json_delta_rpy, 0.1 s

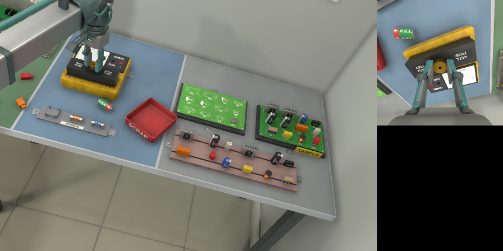R 891 -255 96, 0 0 -100, 30 95 0, 27. Camera 56 -510 895, 66 -7 -75, 16 -96 23

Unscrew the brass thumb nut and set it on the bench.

{"arm": {"position": {"x": 0.2, "y": -0.5, "z": 0.5}, "rotation": {"roll": 0.0, "pitch": 0.0, "yaw": 11.7}, "grip": 0.17}}
